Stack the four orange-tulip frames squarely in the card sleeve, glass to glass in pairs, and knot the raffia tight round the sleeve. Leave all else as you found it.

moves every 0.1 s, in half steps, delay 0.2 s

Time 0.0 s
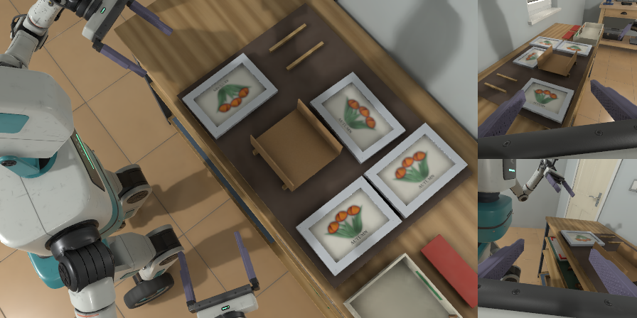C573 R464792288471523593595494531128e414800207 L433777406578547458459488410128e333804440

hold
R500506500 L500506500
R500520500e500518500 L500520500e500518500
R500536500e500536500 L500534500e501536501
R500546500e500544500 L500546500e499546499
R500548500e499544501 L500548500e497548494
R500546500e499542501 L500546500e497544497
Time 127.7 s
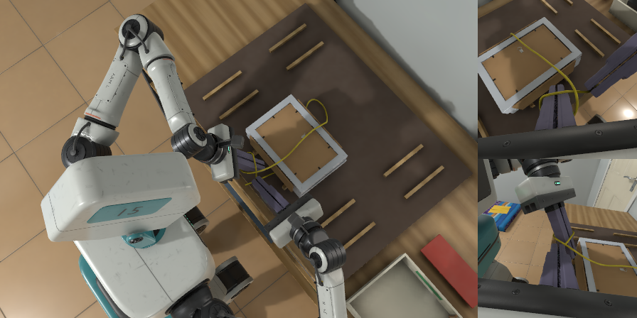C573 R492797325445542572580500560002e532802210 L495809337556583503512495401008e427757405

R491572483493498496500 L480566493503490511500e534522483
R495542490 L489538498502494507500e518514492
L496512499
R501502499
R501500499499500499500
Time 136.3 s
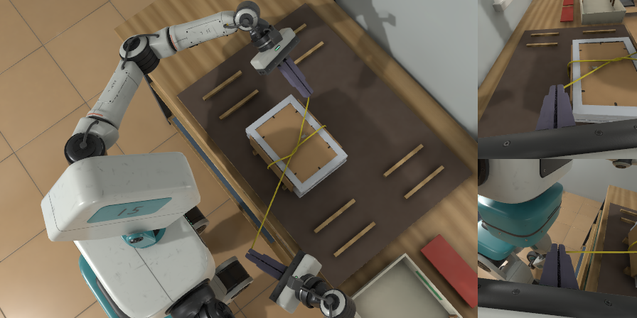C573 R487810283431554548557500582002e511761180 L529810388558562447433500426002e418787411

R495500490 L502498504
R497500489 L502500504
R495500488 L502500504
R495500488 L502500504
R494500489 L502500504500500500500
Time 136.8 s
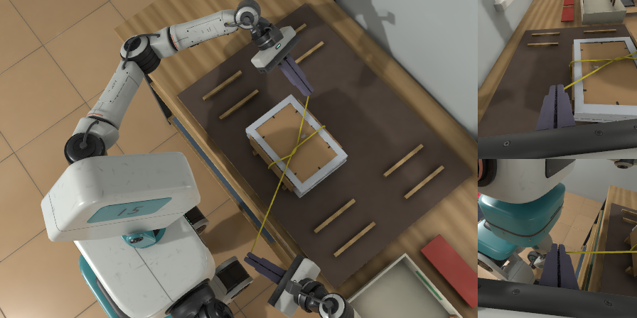C573 R487810280431554548557500582002e508757179 L530810390558562447433500426002e419787410

R495500488 L502500507
R494500486 L503500508
R491500483 L502498510
R499500501499498501500 L497498500
L499498501501498499500
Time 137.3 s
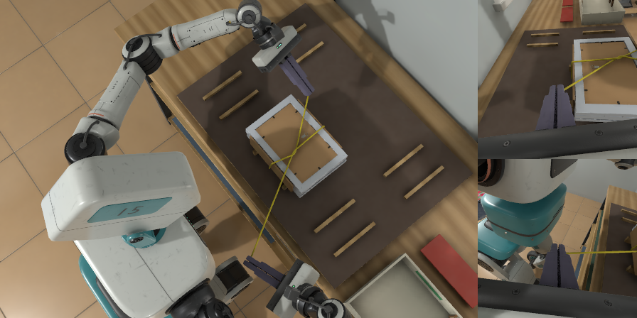C573 R486809279432554549558499581002e504753178 L530810390557561446432499427002e420787410

hold
L499502501
hold
hold
hold
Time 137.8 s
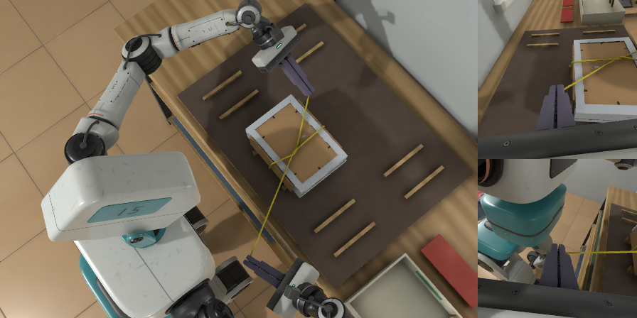C573 R486809279432554549558499582002e505754178 L530810390558561446432500427002e420787410

R504486514500500503500
R510468533503504508500
R520450556509510511500
R525436574513514512500 L500500500500500500524
R528430579512516514500
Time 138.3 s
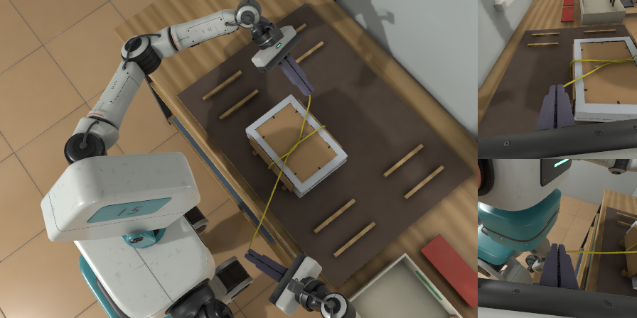C573 R488805284431551551559500581002e509758179 L530810390558561446432500426002e420787410

R530428581514516515500 L500496500
R530426581515516513500 L496482507
R528428579514516515500 L492468515
R527428578514516515500 L491462519
R528428579515516513500 L491462516
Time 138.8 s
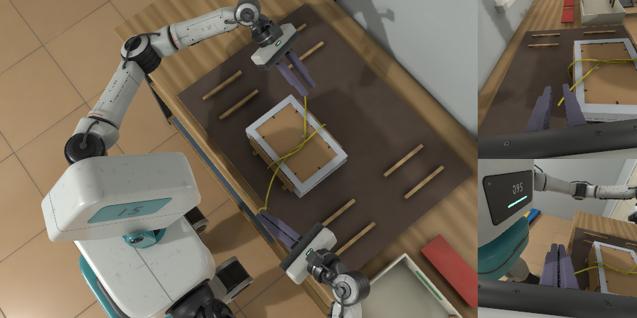C573 R495785305433535566570499571002e524789191 L529807391558561447432500426026e420786410

R530428578515516513500 L495476509
R528432574514516515500
R524444560511512512500
R518460543507510507500
R510480522504506504500
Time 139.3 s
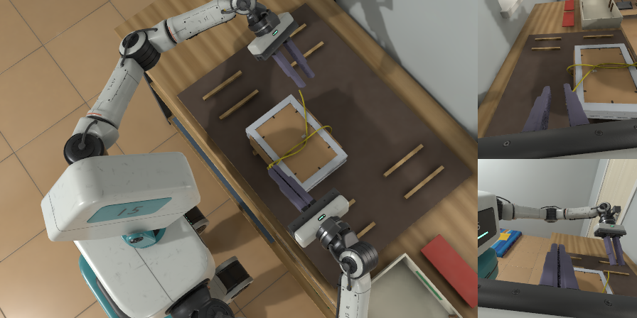C573 R503766326440518578579501561002e534797211 L528801394558561446432500426026e420783411

L500500500
hold
hold
hold
hold
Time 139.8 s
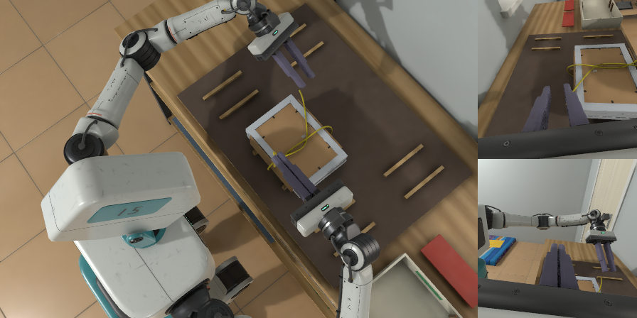C573 R505762331442514580581501559002e536797216 L528801394558561446432500426026e420783411

R500500500
hold
hold
R498498496 L497494479497500497481
R498496493 L495486455494498492500
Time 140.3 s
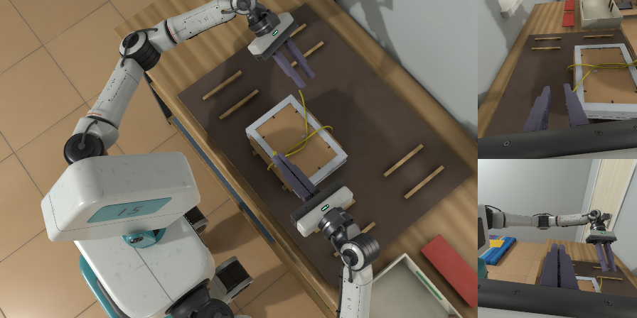C573 R505762331442515580581501559002e536797216 L528801394558561446432500426026e420783411

R498494490 L495478431491496489500
R498494490 L493474413488496486500
R500494492 L492470404486498482500
R498494493 L492470404485498484500
R498494493 L492472404485498484500
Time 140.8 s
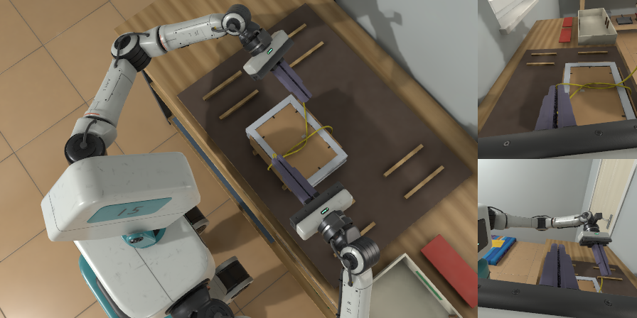C573 R504761328442515580581501559002e536796215 L527796377565551444434501424004e413787412

R497496492 L498474407485498484500
R497496492 L517480410484498482500
R500494492 L535490416485496481500
R500494492 L538496434486496485500
R501492496 L530498455491498489500
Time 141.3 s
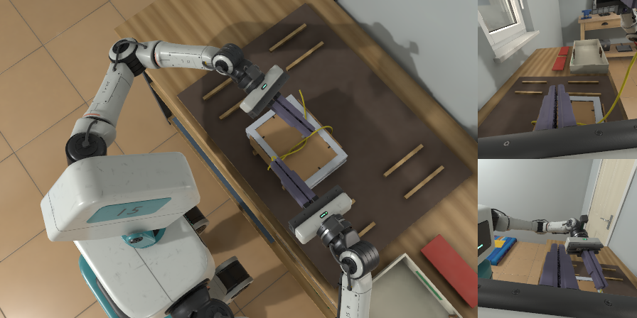C573 R504759326442515580581501559002e536795213 L528789351574532440437501422004e410793412

R511484515 L517500478495500493500
R523474537 L505502494
R535464553
R543458563
R546470568
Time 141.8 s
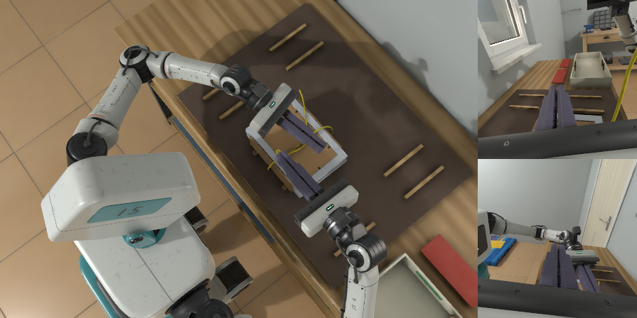C573 R507754331441515580581501559002e538794218 L534789342576523440438500422004e415797409

R549486571
R552496571
R553504569
R553520567
R553534564
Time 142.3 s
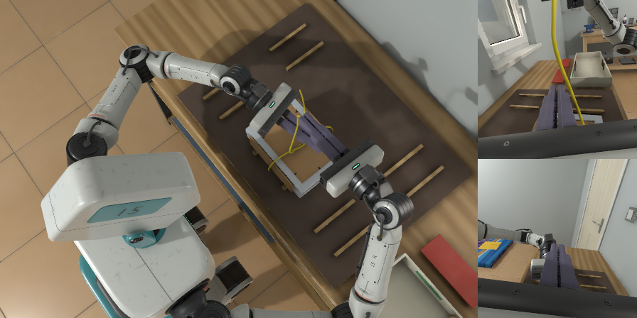C573 R520749350441515579580501560002e543789240 L534789343576523440438501422004e415797409

R550544558
R547552553
R542562543
R533566532
R519544517
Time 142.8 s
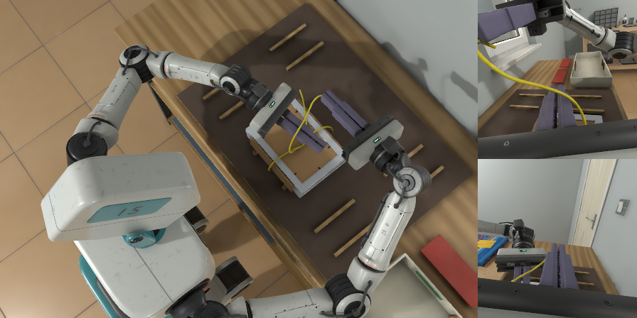C573 R534761366441514580581501559002e542789256 L534789343576523440438501422004e415797409

hold
hold
R500498500
R501506501
R506536505
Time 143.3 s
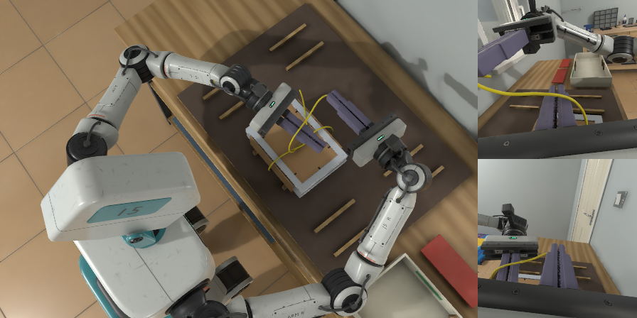C573 R537768369442515580581501559002e540792259 L534789343576523440438501422004e415797409

R510568507
R510584501
R501586493
R488580478
R477574466
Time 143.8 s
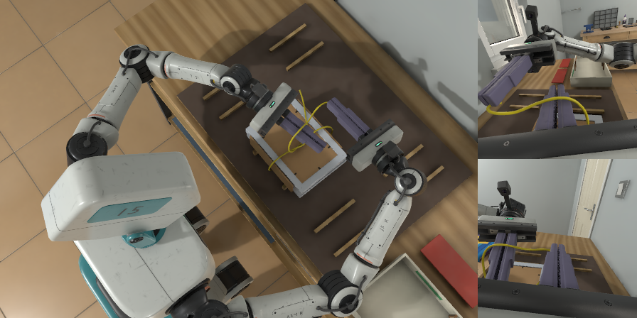C573 R539783370442514580581501559002e539798258 L534789343576523440438501422004e415797409

R467566456
R460556448e486538428
R454534437
R451512429
R451492429
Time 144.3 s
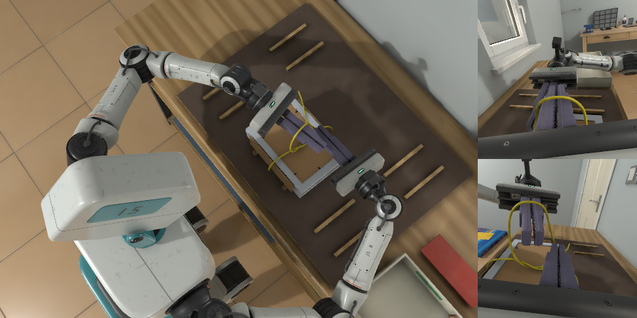C573 R531801359442515580581501558002e535811243 L534789343576523439438500422004e415797409

R453474433
R460454443500498500500
R470442459 L500500503
R478450491499496499500 L498504520503502503500
R484466526496494496500 L497510543507506507500
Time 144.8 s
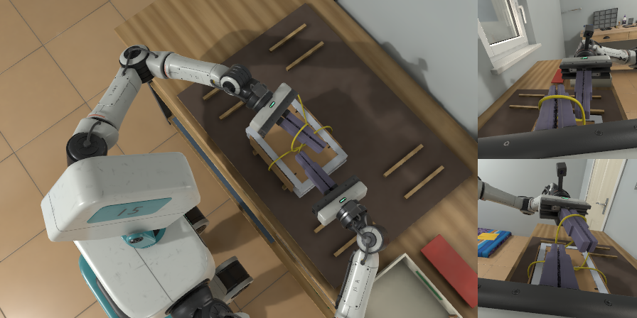C573 R519795341443515581581501558002e532811222 L534789342576523439438500422003e415797409

R485486559493490493500 L493514561509510508500
R486500579491490492500 L491516570510514509520
R487508586490490491500 L490520577512516511500
R489512587490490491500 L490520577513516512500
R490518585490492491500 L490526577513516512500
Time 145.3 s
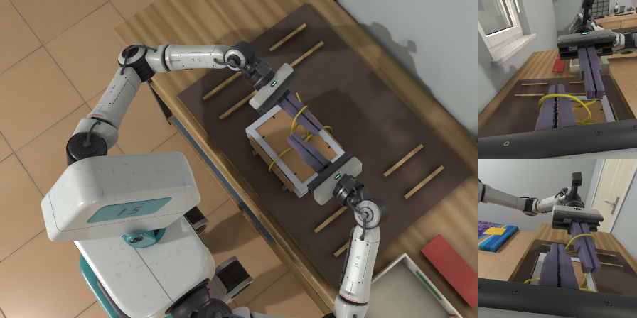C573 R514789353437523575577500564002e537806235 L532793357569532435431502427004e415797410

R492522587490492491500 L490530577515516513500
R493524585490490491500 L491532578515516513500
R493524583490490491500 L491532576515516513500
R493522574490492491500 L492530568515516511500
R495518560491494492500 L493524556513512509500
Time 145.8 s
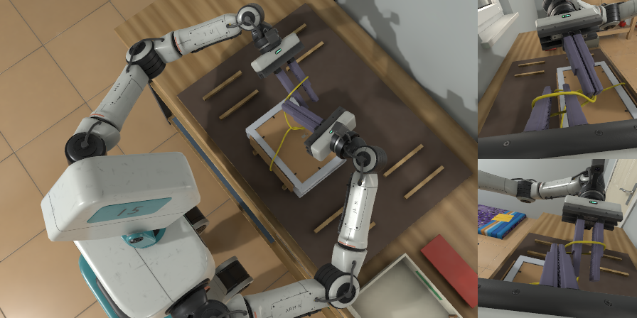C573 R512794377433535566570501571002e537798263 L529800378553548430420501440023e422791409

R497512533 L496514534507506507500
R499506510
L501502501
R499500499500498500500
hold
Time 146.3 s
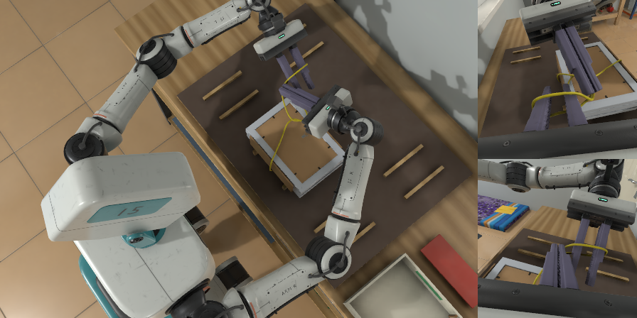C573 R511797388433541561568501574002e533791278 L528804388545556430416500446023e430784406

hold
R494504495499506499500 L494504497
R488508492499512499500 L488508492
R484512488499514499500 L484510488
R479514487497516497500 L482512487
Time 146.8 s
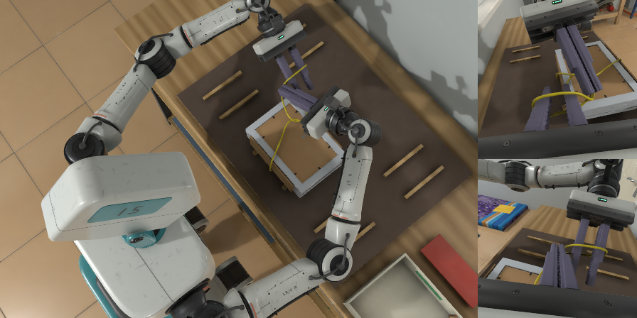C573 R510798387435542563570501572002e533792277 L527805387545556430416500446023e430785406

R481510488497516497500 L482512487
R484508488497512500500 L485510489
R491506492499506501500 L491504495
L497502497
R500500500
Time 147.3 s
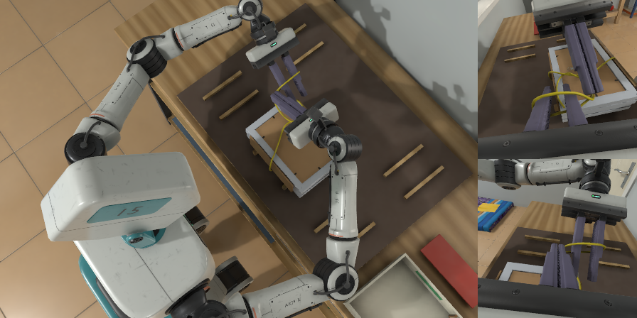C573 R506801384445544571579501561002e537796267 L522808384545556431416500446023e423789409

hold
hold
R501504501 L503508500
R503512506 L504516501
R503518506 L503518500
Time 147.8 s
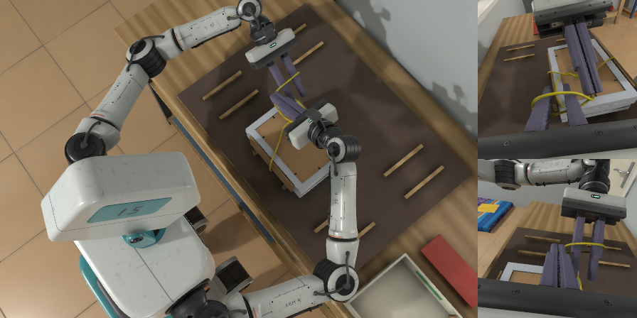C573 R506801384445544571579501561002e537797266 L522808384545556430416500446023e422789409

R501516501 L500516500
R500510500 L500510500
hold
hold
L500500500500500500490
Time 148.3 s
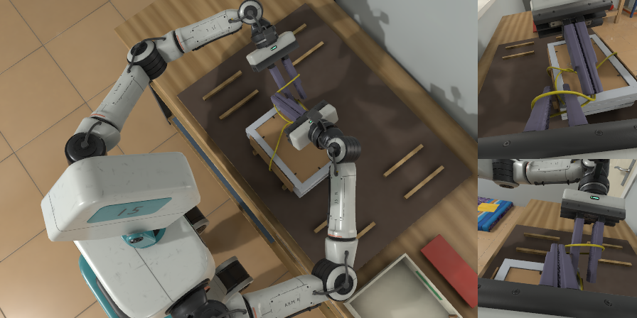C573 R506804385444544571579501561002e536798266 L523812384545556430416500446023e423791408

L500500500500500500490
L500500500500500500490
hold
L500500500500500500493
L500500500500500500487
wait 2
